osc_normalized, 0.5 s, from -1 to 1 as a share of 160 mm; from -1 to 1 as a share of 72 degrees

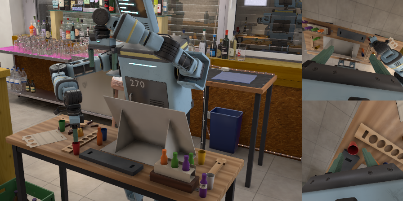R 481 -173 97, 0 0 -100, -72 -69 0, 58. L 499 25 485, 0 0 -100, 0 -100 0, 110. Base. Camera 1634 921 791, -83 -47 -31, -50 86 1

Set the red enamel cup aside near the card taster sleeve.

[-0.002, 0.001, -0.031, 0.000, 0.000, 0.000, -0.05, 0.000, 0.000, 0.000, 0.000, 0.000, 0.000, -1.00, 0.000, 0.000, 0.000]
